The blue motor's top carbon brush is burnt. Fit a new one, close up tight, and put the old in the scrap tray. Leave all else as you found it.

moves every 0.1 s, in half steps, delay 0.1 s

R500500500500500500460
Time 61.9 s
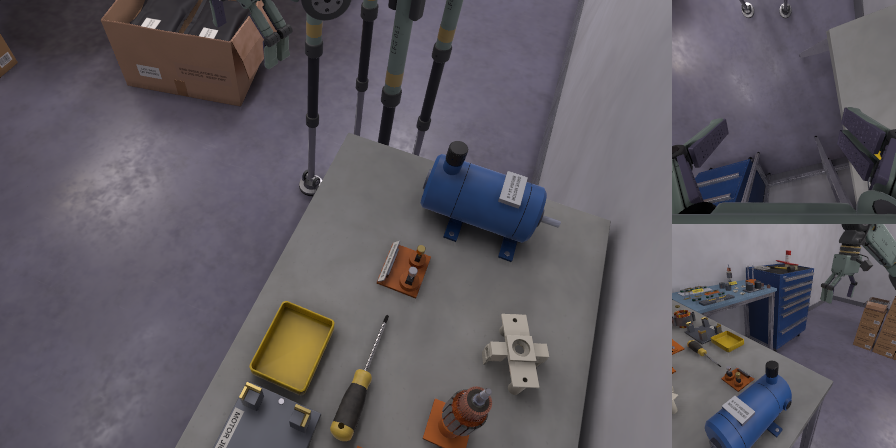C557 R467634421500600500575500433120e421616486

R505500497500508500460
R513500494500520500460
R530498487500542500460
R550496479500566500460e531460487
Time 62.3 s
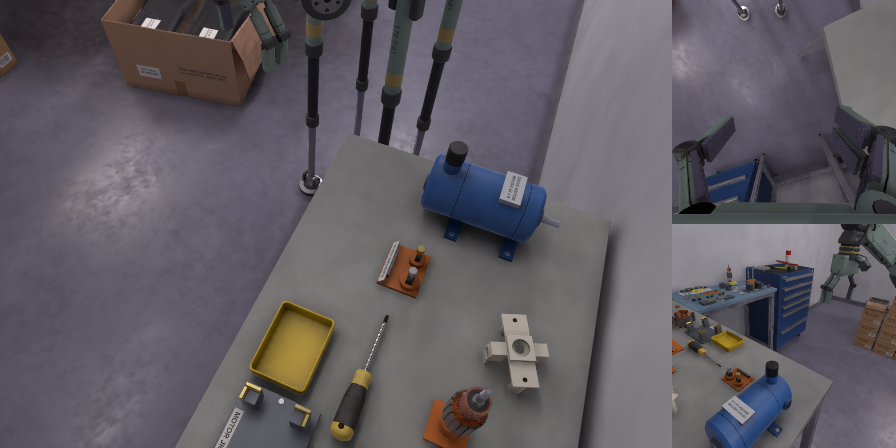C557 R469634420500600500567500426104e422614486

R566494471500588500460e538462468
R575494467500602500461e536478446
R580494464500612500500e534492429
R580494464500612500500e533502423
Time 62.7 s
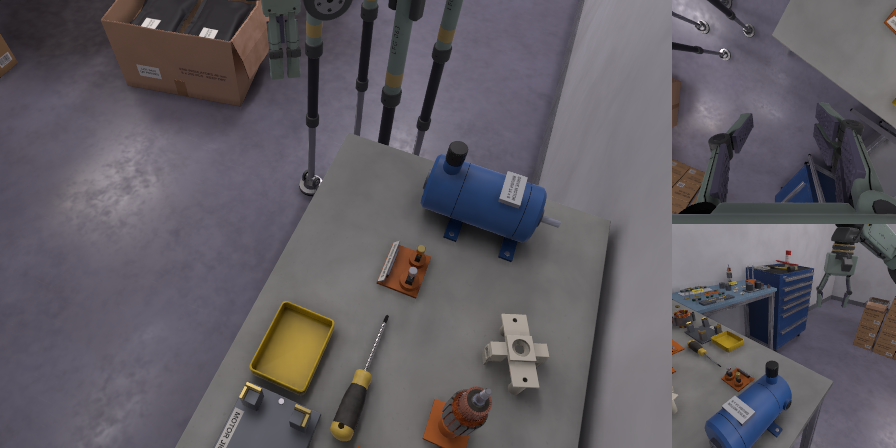C557 R483633414500600501507501400068e429607479

R579496465497612499500e537504426
R580496464497614499500e541506426
R579496465498612501500e547504429
R580494464500612500500e553504431
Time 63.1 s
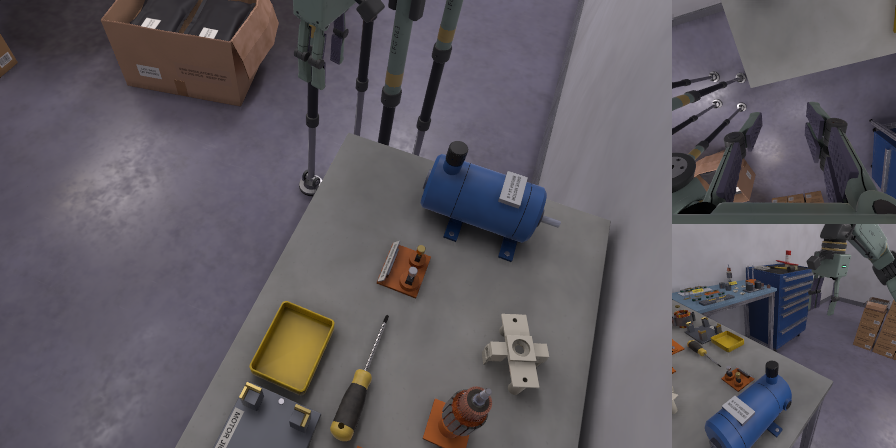C557 R500632406500600500433500426052e437607463

R580496464499614498500e557504436
R580496464497614499500e559504439
R579498465498612501500e563504444
R583498465497614499500e569504445
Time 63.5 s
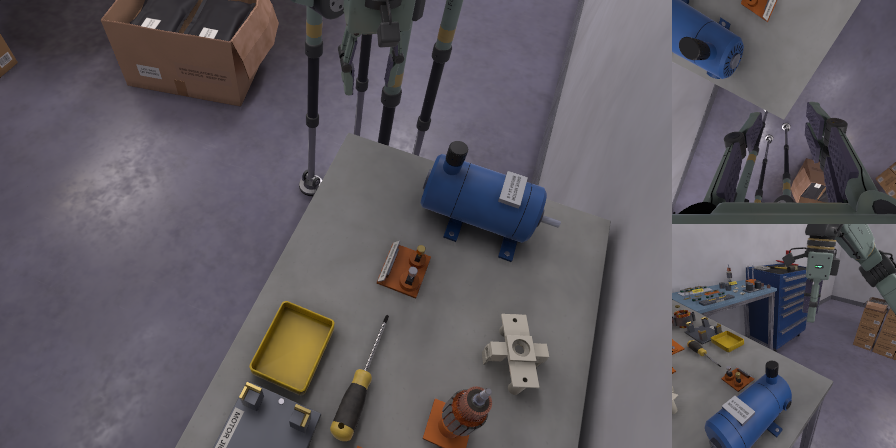C557 R515631400500600501401500488052e450608449

R580500464497614499500e571504453
R580498464499614498500e574504456
R580500464500614500500e577504462
R580504464500614500500e579504465
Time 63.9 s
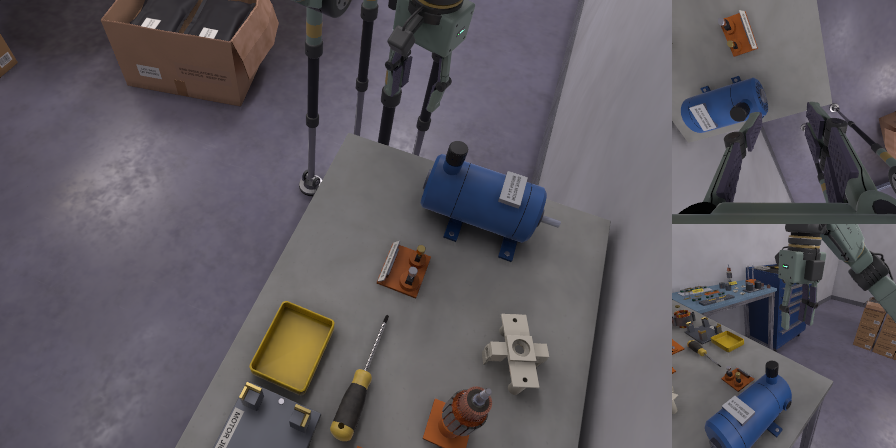C557 R532630393500600500423500564052e465609439

R575508467498608501500e574504474
R568510470497596499500e564504481
R553514476497580499500e549504487
R535518485497558499500
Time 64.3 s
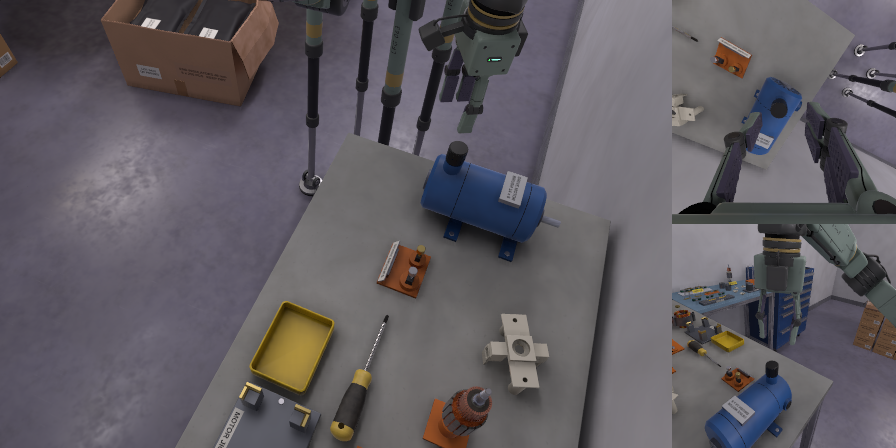C557 R549632385500600501497499600052e482609433

R518516491497538499500
R507510496499520498500
R502506499500508500500
R500502500500502500500
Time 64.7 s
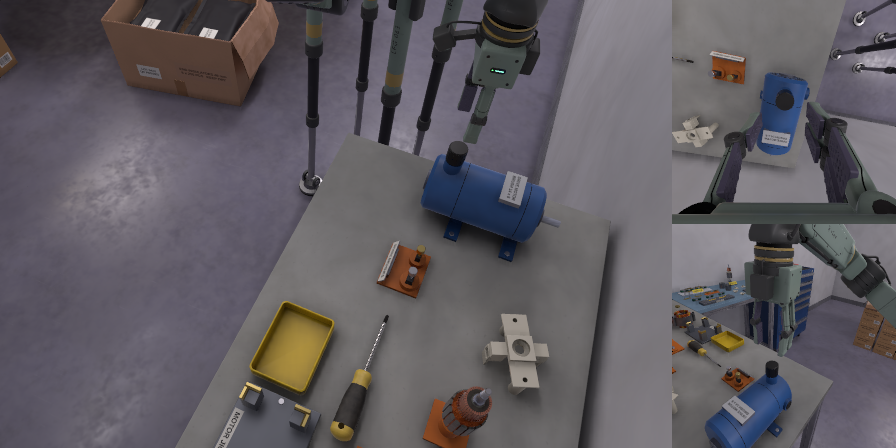C557 R553635384500600500521500598052e486610432

hold
hold
R500502500500500500495
R498516501
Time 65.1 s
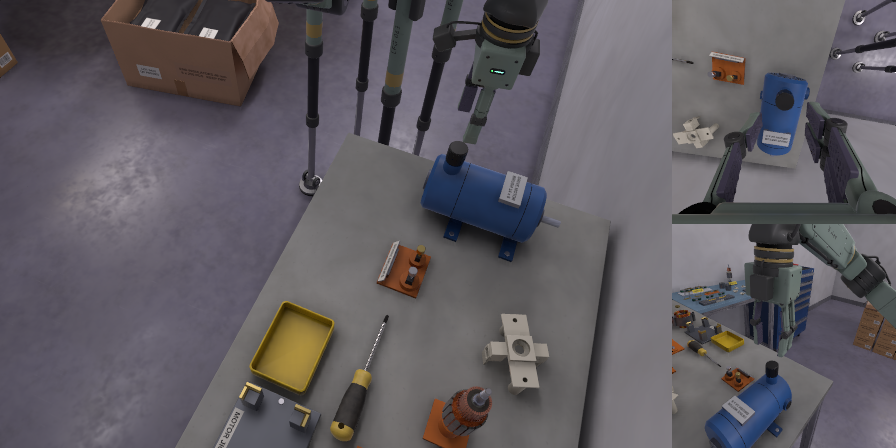C557 R553635384500600500522500598052e486610432

R495532503
R493556504
R495574503
R498572501
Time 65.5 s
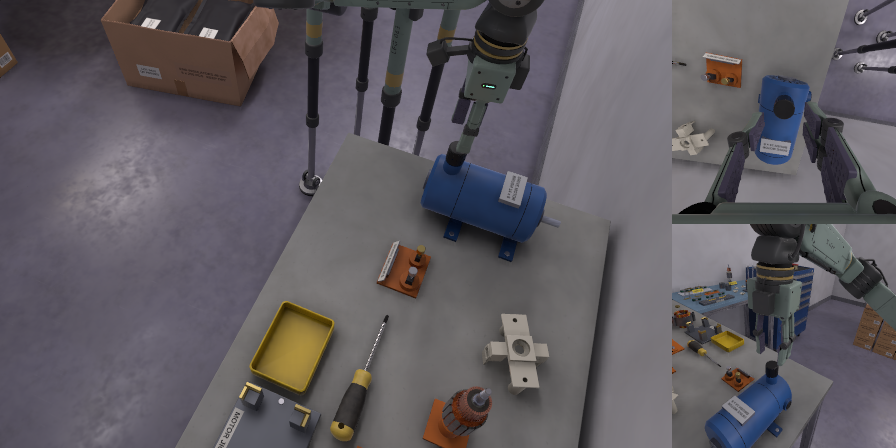C557 R552644384500600500522500598047e482612431

R500554500
R500532500
R498518501
hold
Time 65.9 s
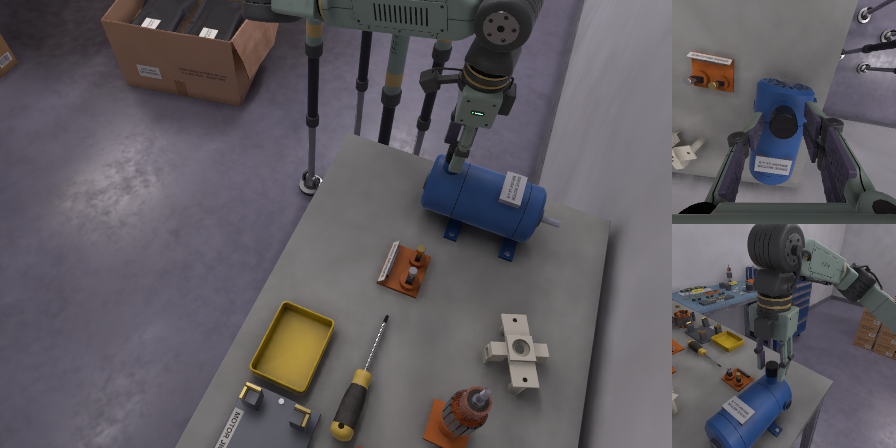C557 R552654384500600500522500598047e477616429

hold
R500500500500500500460
R500500500500500500460
R500500500500500500460
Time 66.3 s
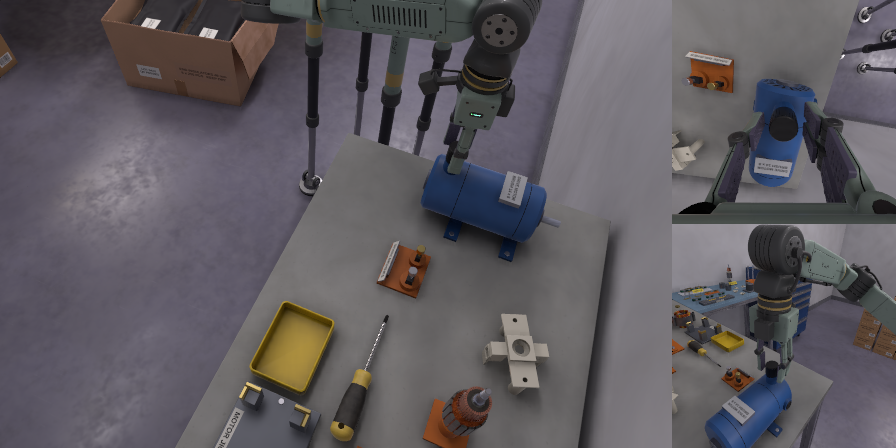C557 R552654384500600500522500598046e477616429

R500500500500500500460
hold
hold
hold
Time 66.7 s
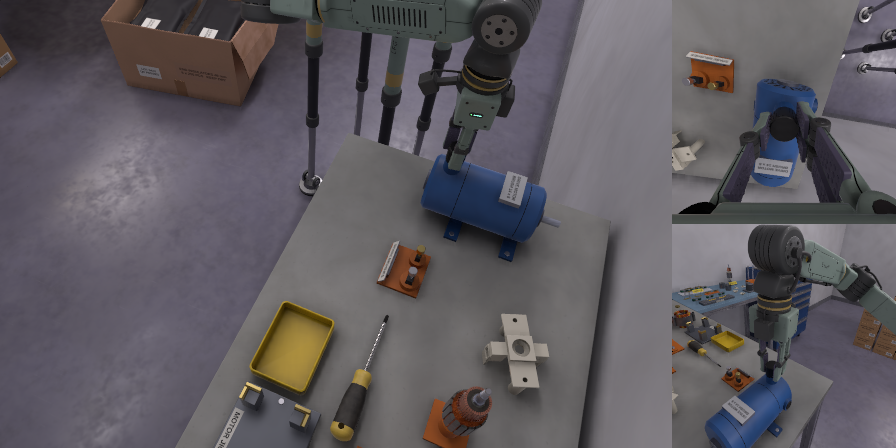C557 R552654384500600500522500598028e477616429

hold
hold
hold
R500500500500450500500
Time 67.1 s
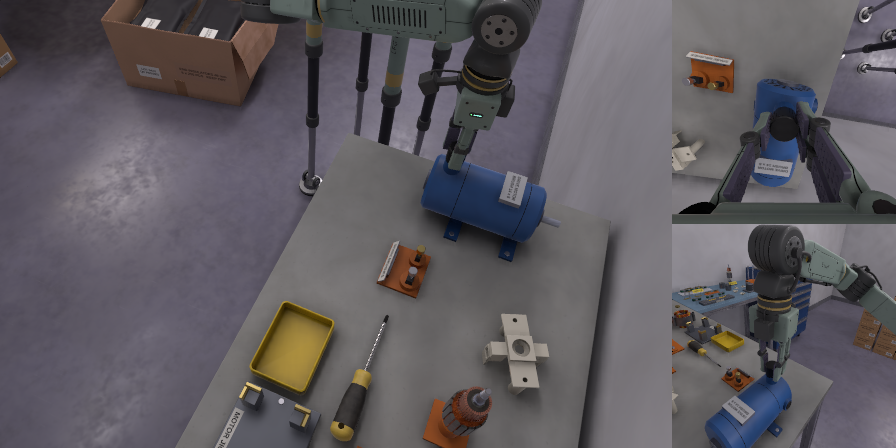C557 R552654384500600500522500598028e477616429

R500500500500400500500e502530481
R500500500500378500500
R501500502500380500500
R501500502500378500500
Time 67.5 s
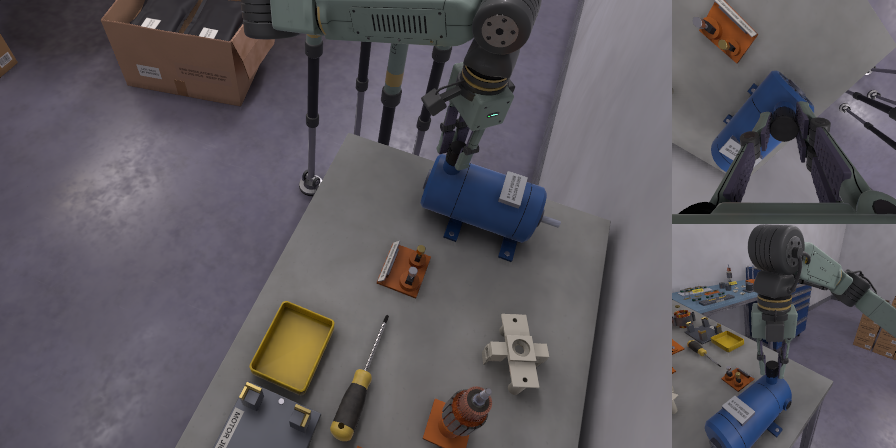C557 R552654384500600500456500590028e477621427

R500500500500376500500
R500500500501378502500
R500500500501376502500
R500500500500376500500e503506496
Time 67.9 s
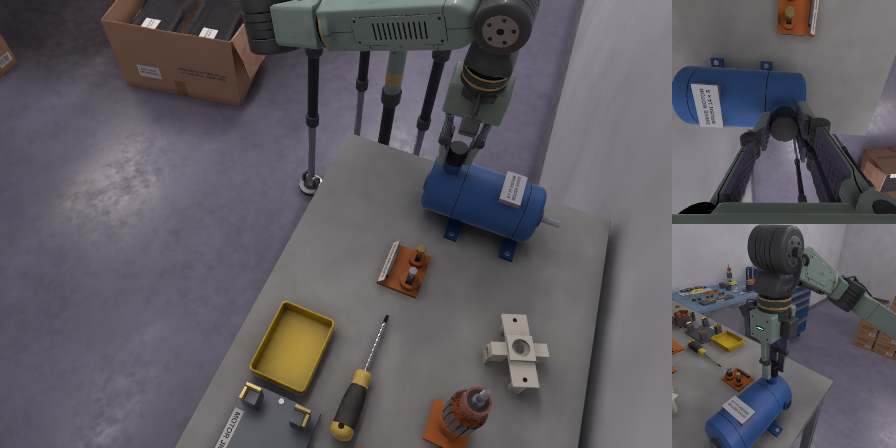C557 R552654384500600500403500523028e478626424

R500500500500376500500
R500500500500376500500e502500499
R500500500500378500500e501494502
R500500500500380500500
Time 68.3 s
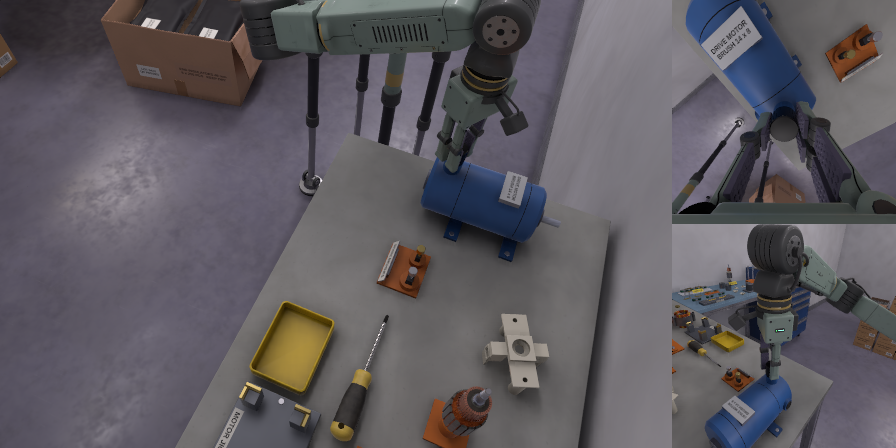C557 R552654384500600500415500447028e478627424

R500500500500378500500e502500499
R500500500500378500500e501496502
R500500500500378500500
R500500500500376500500e501496502
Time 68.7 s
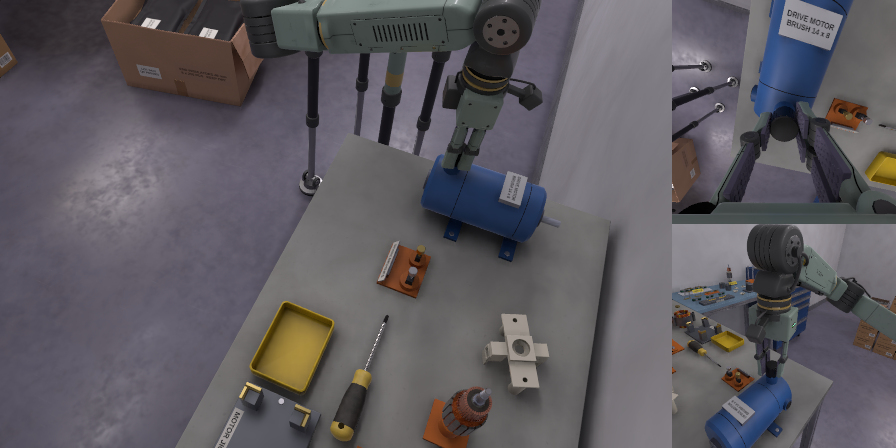C557 R552654384500600500497500400028e478627424

R500500500500376500500
R500500500500378500500e501504497
R500500500500378500500e499494503
R500500500500380500500
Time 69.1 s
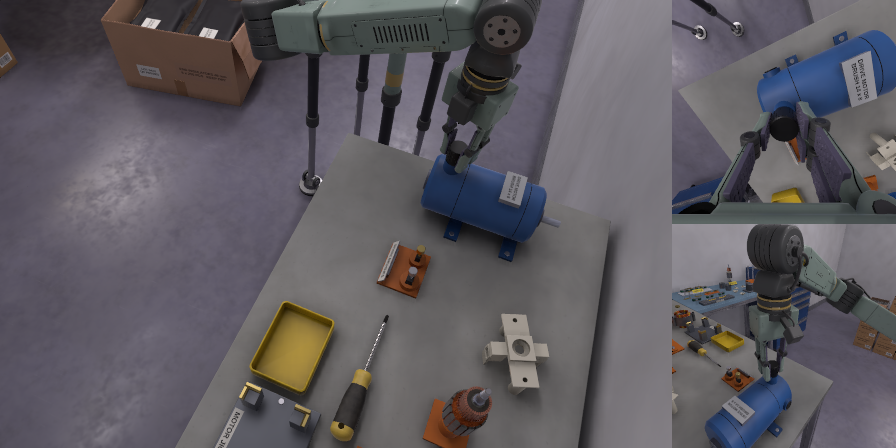C557 R552654384500600500577500436028e478627424

R502498499500378500500e502504499
R502498499500376500500e499496503
R502498499500380500500
R500496500500376500500
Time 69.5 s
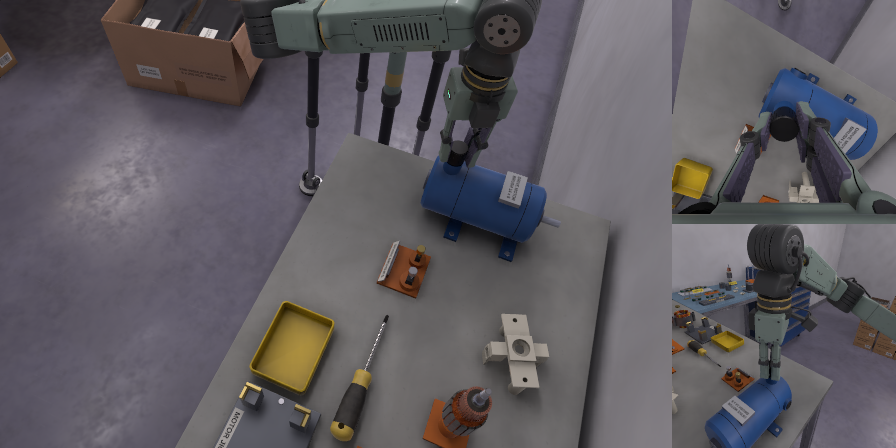C557 R552654384500600500598500518028e478627424

R500496500500384500500
R502496499500426500500
hold
hold
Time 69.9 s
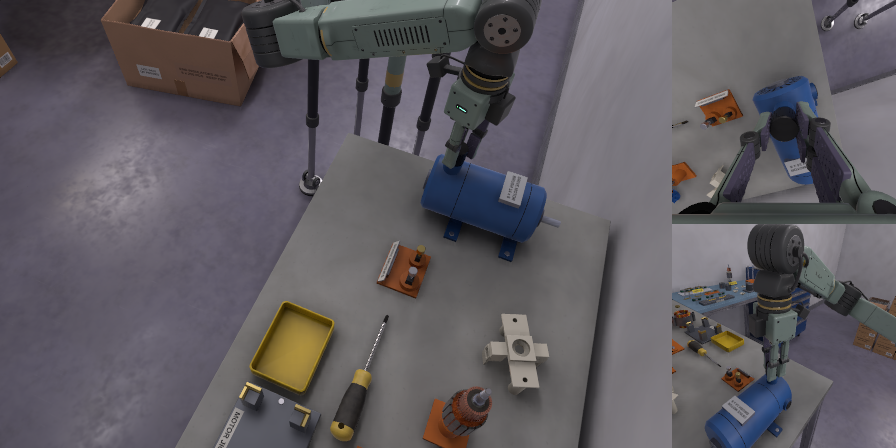C557 R552654384500600500566500575028e479630423

hold
R500500500500500500500
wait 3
R502498499500504500510
R502496499500514500509
R502496499500550500500
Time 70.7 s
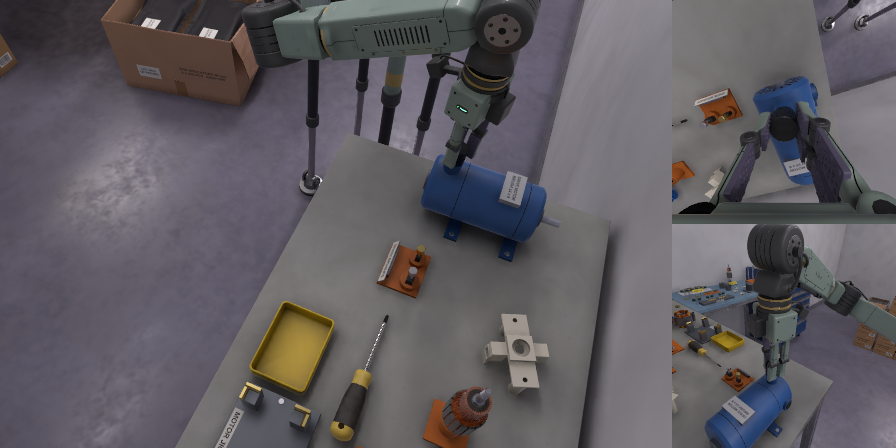C557 R552654384500600500567500574029e479630423

R500498500500592500500
R498500501500612500500
R498502501500616500500
R500500500499618498500
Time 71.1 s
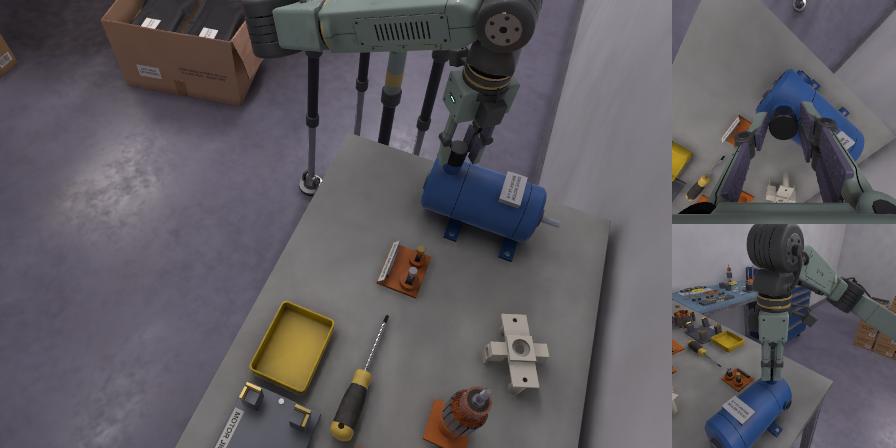C557 R552653384499600500596501529037e479627424

R502500499499618498500
R500500500500618500500
R500500500500616500500
R500500500500616500500
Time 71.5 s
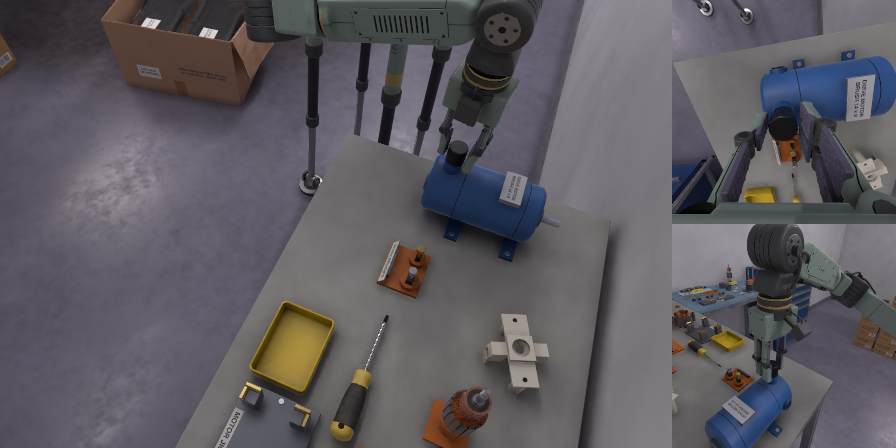C557 R552654384500600500585500447037e478622426

R500500500500616500500
R500500500500618500500e497488508
R500500500499616498500e497496504
R500500500499616498500e496506497
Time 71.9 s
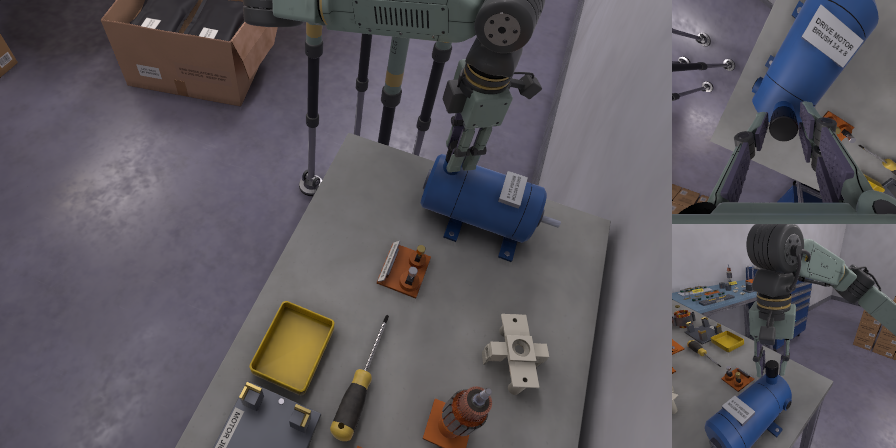C557 R552654384499600500515500401037e478617429

R500500500500618500500e499502498
R500500500500614500500e500498500
R500500500500618500500e500500500
R500500500500618500500
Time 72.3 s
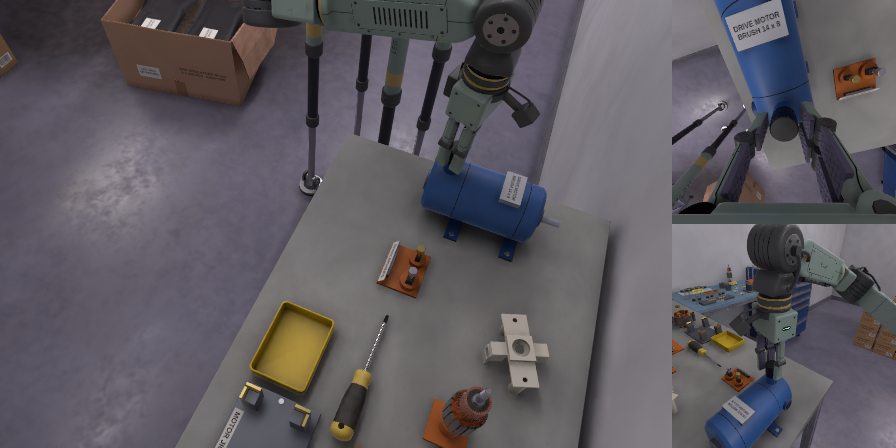C557 R552654384500600500429500430037e477617429

R500500500500616500500e500502500
R500500500500616500500e500502500
R500502500500616500500e500508496
R500500500500616500500
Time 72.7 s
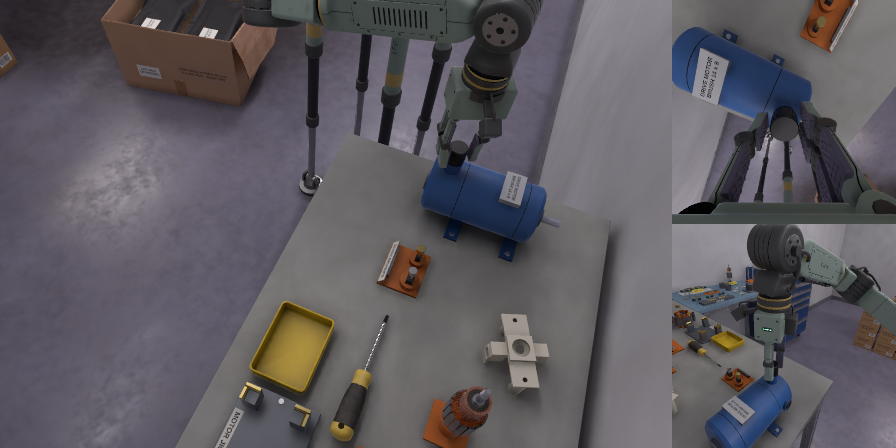C557 R552654384500600500400500507037e477617429

R501500502500618500500e499504498
R500500500500616500500
R500502500500618500500e501504497
R500500500500616500500e499502498
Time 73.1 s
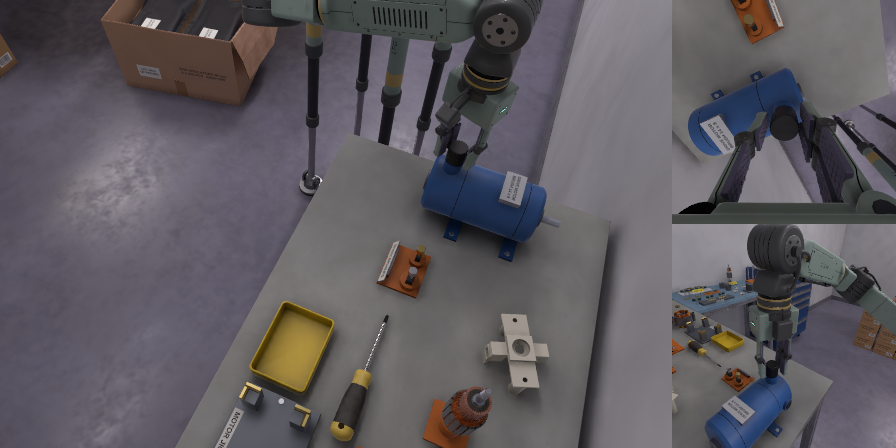C557 R552654384500600500440500580037e477617429

R500500500500612500500
R500500500500592500500
R500500500500568500463
R500500500500534500500
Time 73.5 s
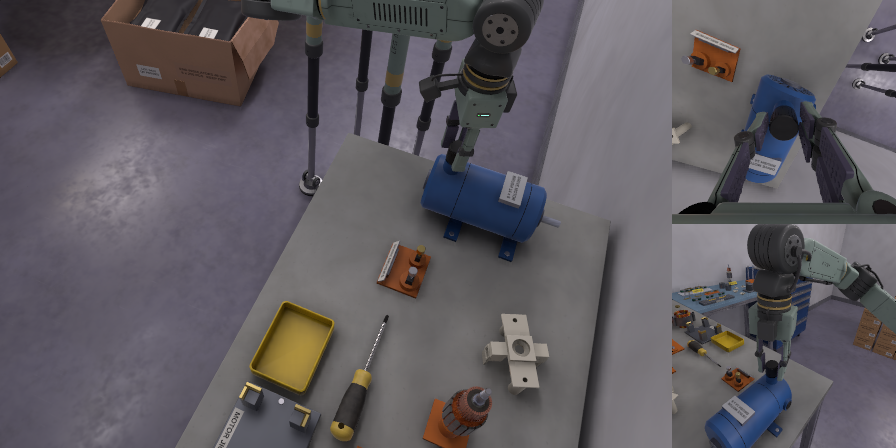C557 R552654384500600500508500600037e477615430

R500500500500500500500
R500500500500450500500
R500500500500404500500e498530483
R500500500500384500500
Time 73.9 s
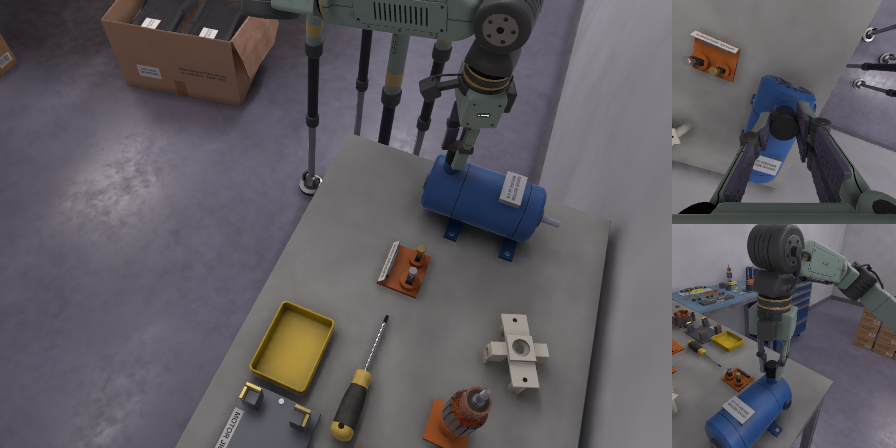C557 R552654384500600500493500600029e477615430

R500500500500380500500
R500500500500378500500
R500500500500378500500
R500500500500378500500
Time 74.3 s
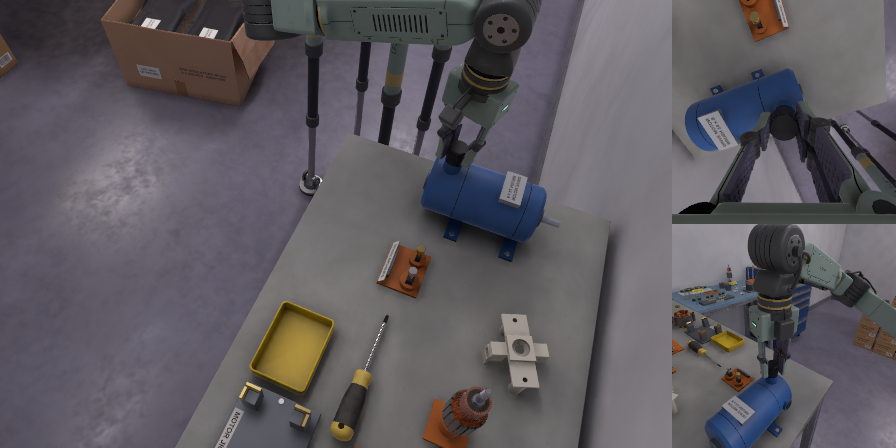C557 R552654384500600500419500559028e477621427

R499500498500378500500
R499500498500380500500e506528486
R501500497500378500500e504508496
R501500497500378500500
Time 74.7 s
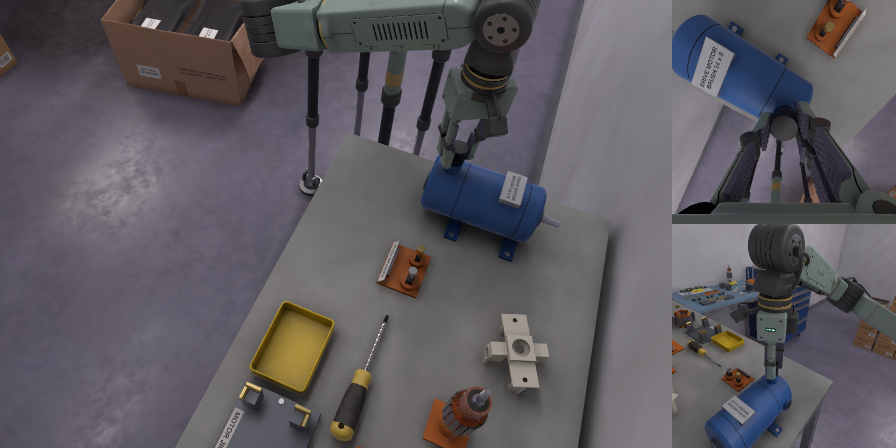C557 R552654384500600500403500475028e478627424

R502500499500378500500
R502500499500380500500e501494502
R502500499500380500500
R502500499500378500500
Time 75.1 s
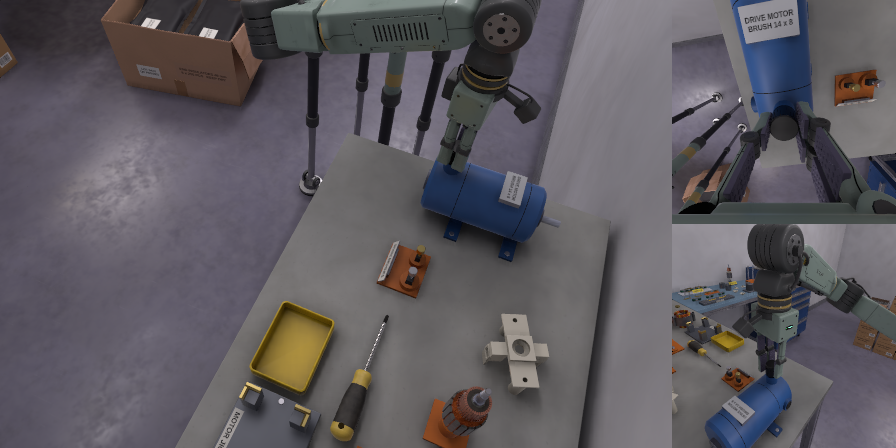C557 R551654384500600500457500410028e478627424

R502500499500378500500e501496502
R502500499500380500500
R502500499500378500500e500500500
R503500501500378500500e499494503
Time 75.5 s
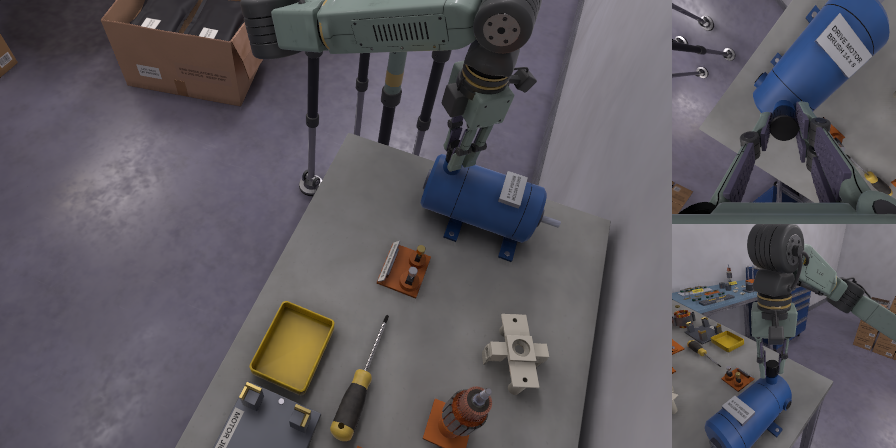C557 R551654384500600500543500410028e478627424

R503500501500380500500
R503500501500378500500e502500499
R503500501500378500500e501496502
R503498501500378500500
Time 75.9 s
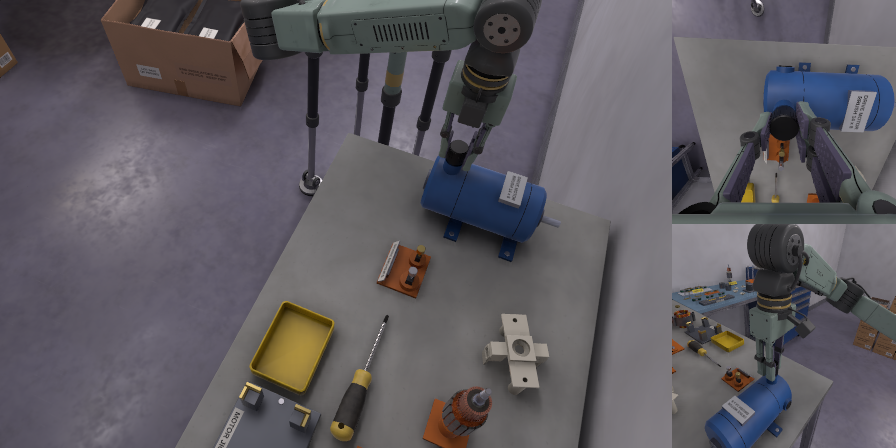C557 R552654384500600500597500476028e478627424

R501498502500378500500e502500499
R501496502500378500500e501492502
R501496502500388500500
R501496502500426500500
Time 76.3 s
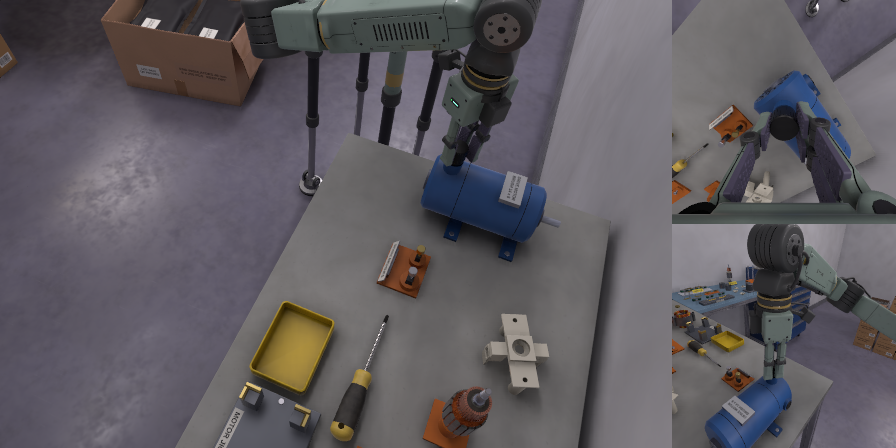C557 R552653384500600500581500559028e478627424

R501496502501472502500
hold
R501496502500500500500
R500500500500500500500
hold
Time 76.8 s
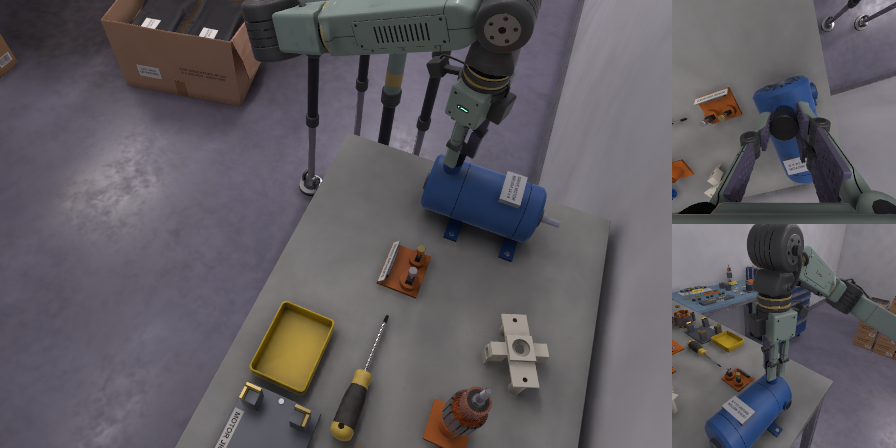C557 R552653384500600500566500575028e479628423

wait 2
R501498502500504500510
R501496502500514500509
R500496500500552500500
R498500501500592500500
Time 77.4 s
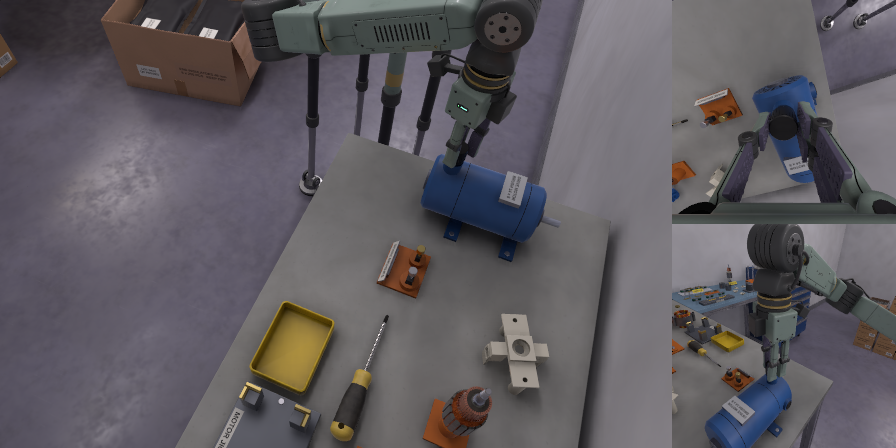C557 R552653384500600500567500574031e479627423

R498500501500612500500
R500500500500616500500
R500500500500614500500
R499500498500616500500
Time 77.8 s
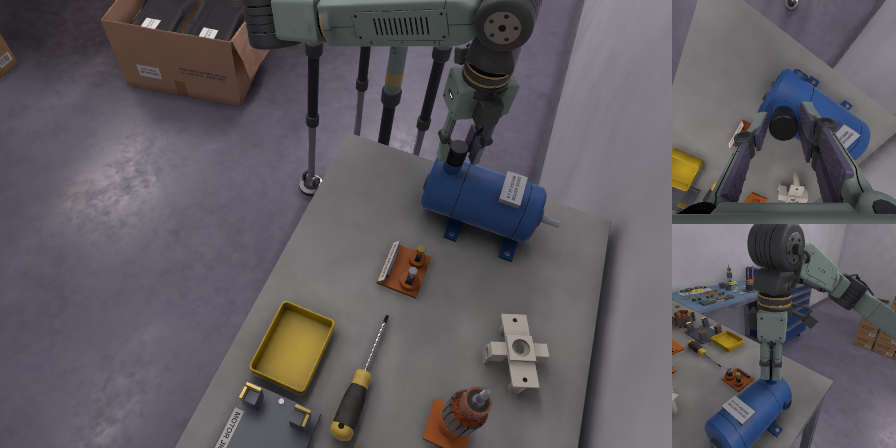C557 R552653384500600500600500507037e478623425

R500500500500616500500
R500500500499618498500
R500500500500616500500
R500500500500616500500e500494504
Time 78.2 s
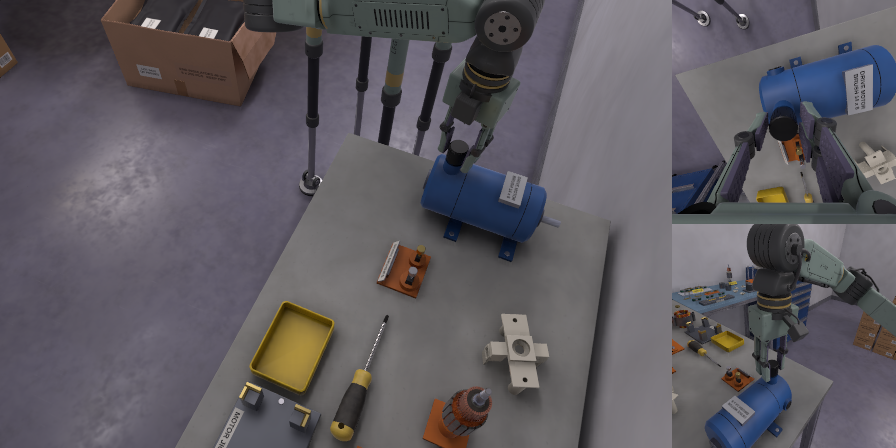C557 R552653384500600500571500430037e478618428

R500500500500618500500e499504498
R500502500499618498500e497508495
R500500500500618500500
R500500500500616500500e500502500
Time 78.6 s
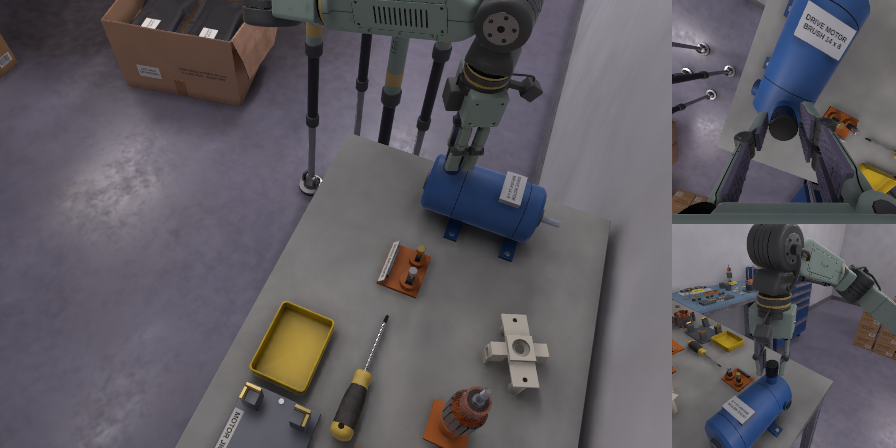C557 R552653384500600500495500400037e477617429

R500500500500616500500
R500502500500616500500e499506498
R500498500500618500500
R502500499500618500500e500508496
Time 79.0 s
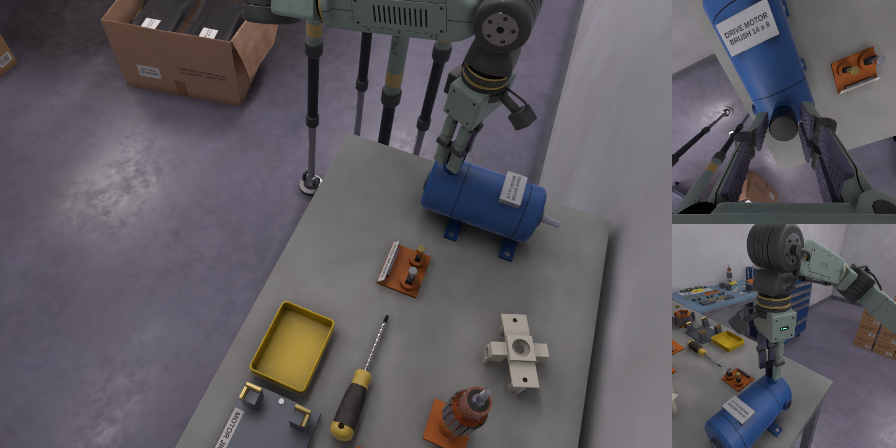C557 R552653384500600500422500438037e477617429

R500500500500616500500e499502498
R500502500500616500500e499504498
R498500501500616500500e500498500
R501500502500616500500e500498500
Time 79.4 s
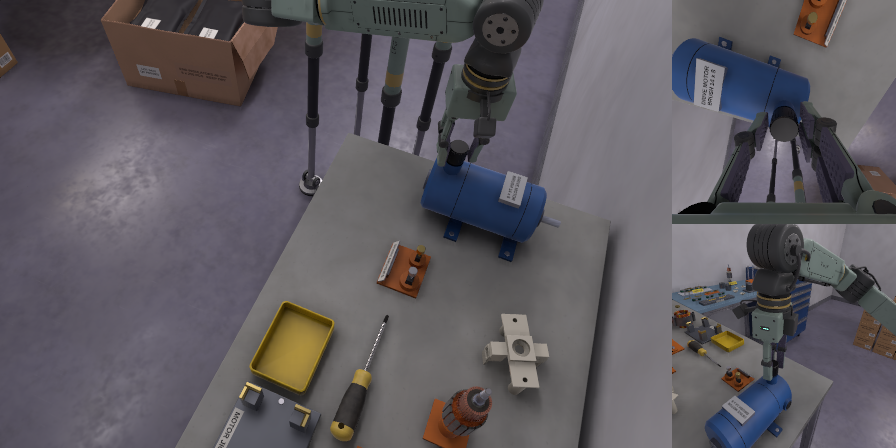C557 R552653384500600500402500518037e477617429

R500500500500620500500e500500500
R500500500500618500500
R500500500500616500500e502500499
R500500500500612500500e501500497
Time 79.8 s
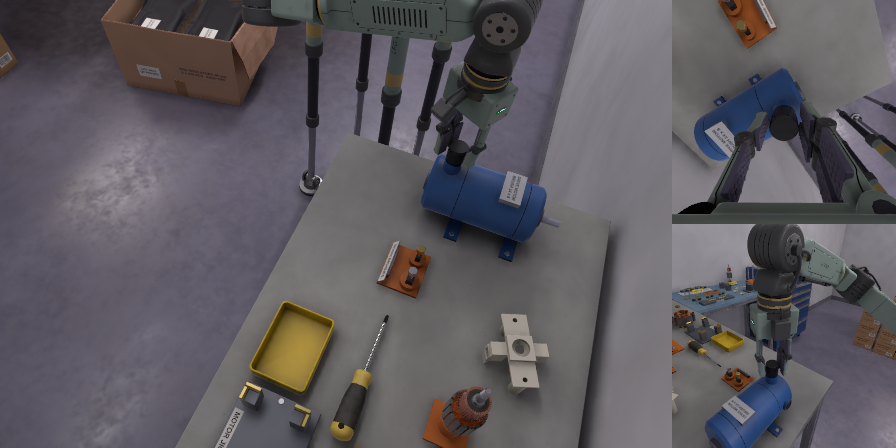C557 R552654384500600500448500586037e477617429

R500502500500592500500
R500500500500566500463
R500500500500534500500
R500500500500502500500
